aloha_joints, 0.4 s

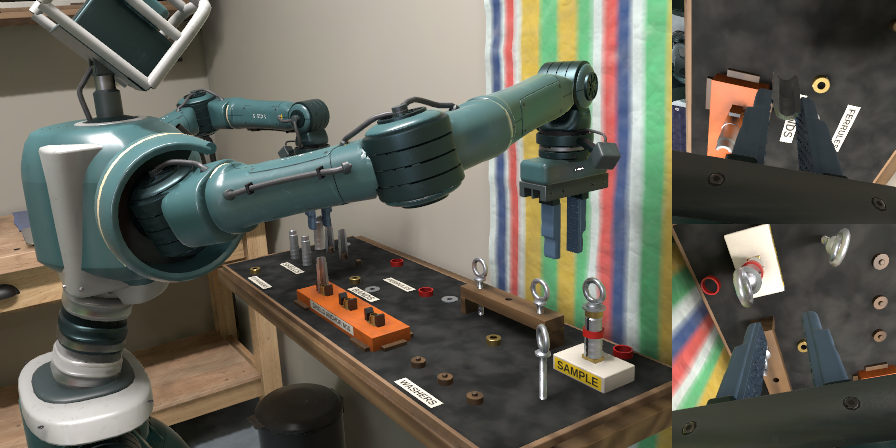R joints 112 57 -104 77 -79 97 -70, 509 -400 202, -1 0 -100, -100 1 1, 30. L joints 104 42 -97 111 -80 88 -22, 420 148 148, 1 0 -100, 100 0 1, 21. Torso joints 382. Base. Camera -151 -1025 484, 44 86 -25, 88 -48 -8
[1.807, 0.725, -1.696, 1.931, -1.402, 1.536, -0.376, 0.19, 1.954, 0.999, -1.821, 1.348, -1.386, 1.695, -1.228, 0.27, 0.382, 0.000, 0.000, 0.000]

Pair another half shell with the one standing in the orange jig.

[1.864, 0.511, -1.649, 1.940, -1.314, 1.538, -0.152, 0.16, 1.954, 1.000, -1.822, 1.349, -1.385, 1.694, -1.228, 0.27, 0.382, 0.000, 0.000, 0.000]
